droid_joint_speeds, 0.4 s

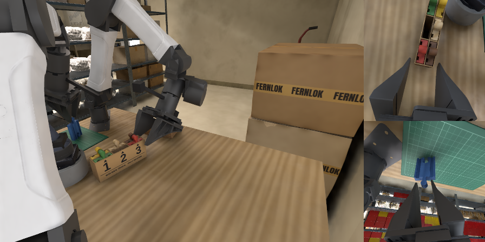R joints 96 34 71 56 73 -60, 0 177 79, -32 28 -91, -38 -91 -15, 25. L joints 39 20 113 59 53 66, 188 22 50, -51 -36 -78, -53 85 -4, 50. Camera 163 -422 309, 27 86 -44, 95 -31 -2

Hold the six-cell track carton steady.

[0.00, 0.00, 0.05, -0.05, -0.01, 0.00, 0.67, 0.02, 0.00, 0.05, -0.08, -0.02, 0.04, 0.33]
